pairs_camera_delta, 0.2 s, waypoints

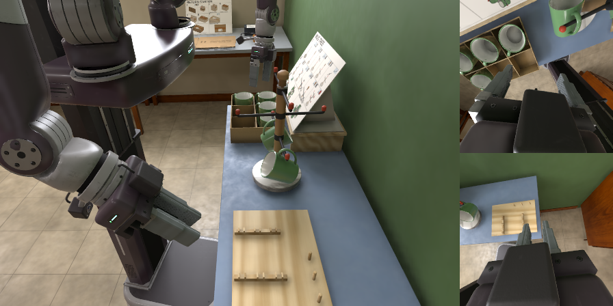R -60 108 426, 73 54 42, 4 58 -82, 26. L 111 -269 1074, -6 87 48, -52 38 -76, 94. Base. Camera 686, -4 -81 -58

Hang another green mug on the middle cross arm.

R: position x=+0 y=+0 z=+0 rotation rx=-0.1 ry=+0.0 rz=+0.0 | L: position x=+18 y=-8 z=+60 rotation rx=-4.6 ry=+6.1 rz=-2.2 | base forward=+0 left=+0 turn_left=+0.0
